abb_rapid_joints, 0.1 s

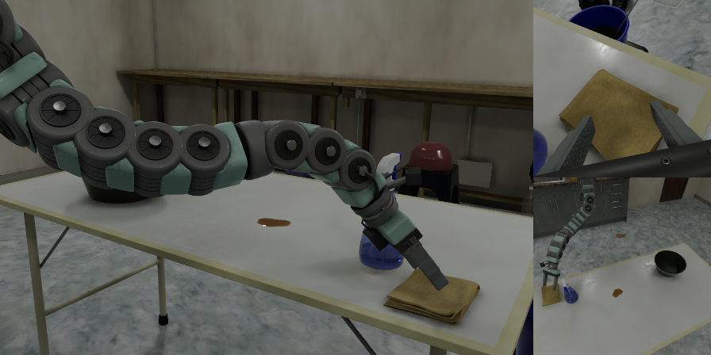R joints 8 10 25 14 32 -20 14, 650 -491 66, 45 -45 -77, -71 -71 0, 76. Torso joints 285. Camera -207 -721 453, 80 54 -25, 56 -83 1
MoveAbsJ [8.1,10.5,24.6,14.2,31.6,-19.6,14.3], vmax, fine, tool0;
g_MoveTo 76.0;
Set_torso [284.7];

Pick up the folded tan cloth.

MoveAbsJ [10.5,12.0,21.2,12.2,26.2,-17.7,10.3], vmax, fine, tool0;
Set_torso [286.2];
